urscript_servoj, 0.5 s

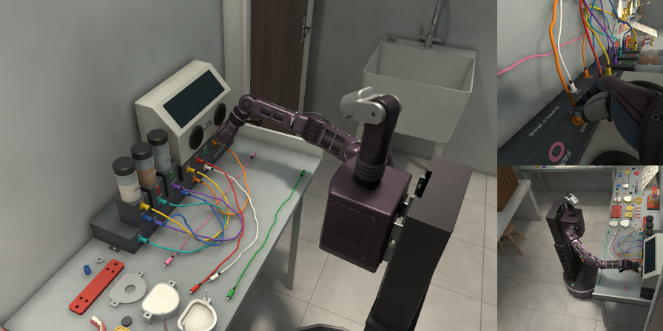R joints 69 39 -52 55 88 -70 -108, 657 -260 110, 61 -13 -78, -13 96 -26, 0, tips 17 33 105, 13 48 105, 5 38 53, -8 34 48, -18 35 43. Torso joints 663. Base. Camera -109 764 1012, 42 -67 -62, -85 -53 0
servoj([1.2056, 0.6775, -0.9029, 0.9606, 1.5345, -1.2296, -1.8849])
rq_move(255)
set_thumb([0.017, 0.033, 0.105])
set_index([0.013, 0.048, 0.105])
set_middle([0.005, 0.038, 0.053])
set_ring([-0.008, 0.034, 0.048])
set_little([-0.018, 0.035, 0.043])
set_torso([0.663])
set_base([0.000, 0.000, 0.0000])

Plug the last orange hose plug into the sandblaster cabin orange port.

servoj([1.2290, 0.6350, -0.9029, 0.8705, 1.5312, -1.2230, -1.9328])
set_thumb([0.015, 0.050, 0.098])
set_index([0.017, 0.030, 0.098])
set_middle([0.005, 0.038, 0.052])
set_ring([-0.009, 0.035, 0.047])
